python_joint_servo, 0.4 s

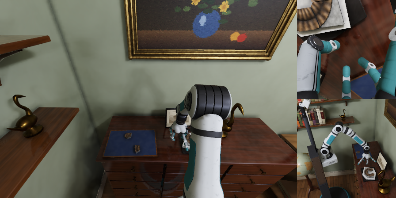R joints 26 29 109 0 42 -99, 515 -222 82, 0 0 -100, 30 96 0, 52, tips 0 -34 146, 113 -37 129, 20 27 147, -20 27 146, -113 -37 129. Torso joints 898. Base. Camera 26 158 813, 78 -26 -56, -31 -95 0
arm.servo_j([0.455, 0.499, 1.904, -0.004, 0.735, -1.722])
arm.gripper.move(0.052)
arm.move_thumb(0.000, -0.034, 0.146)
arm.move_index(0.113, -0.037, 0.129)
arm.move_middle(0.020, 0.027, 0.147)
arm.move_ring(-0.020, 0.027, 0.146)
arm.move_little(-0.113, -0.037, 0.129)
torso.move(0.898)
base.move(0.000, 0.000, 0.000)

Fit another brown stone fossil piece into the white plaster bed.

arm.servo_j([0.233, 0.453, 1.980, -0.002, 0.711, -1.552])
arm.gripper.move(0.053)
arm.move_thumb(0.000, -0.035, 0.146)
arm.move_index(0.113, -0.036, 0.129)
arm.move_middle(0.020, 0.027, 0.146)
arm.move_ring(-0.020, 0.028, 0.147)
